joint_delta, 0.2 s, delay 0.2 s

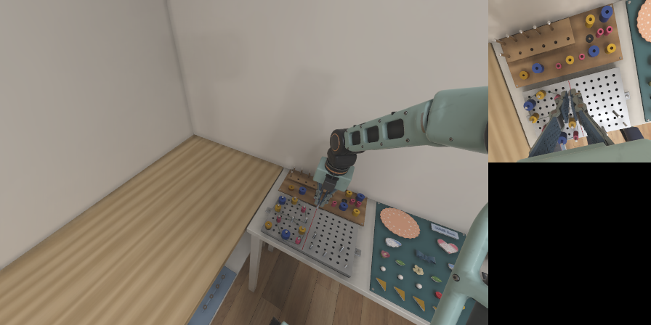R joints -9 29 21 105 -17 43 34, 488 214 91, 11 2 -99, 11 -99 -1, 6. Torso joints 309. Base. Camera -13 185 646, 60 45 -66, 60 -80 0

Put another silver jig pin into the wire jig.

R561415502665521418455494 B500500500
